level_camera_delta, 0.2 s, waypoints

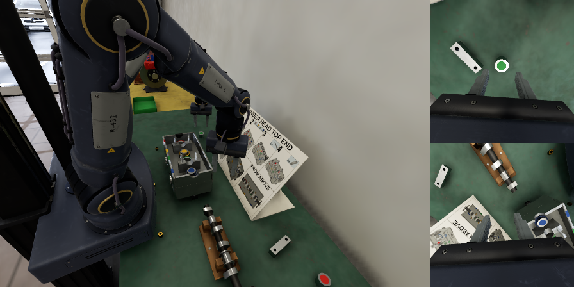R 49 409 444, 0 100 1, -98 -1 18, 46. L -50 547 948, 0 100 0, -100 0 -2, 50. Base. Camera 629, 3 58 82, 100 -5 0

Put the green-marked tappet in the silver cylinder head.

R527498460499510500500 L500513500500493500500 B500500500
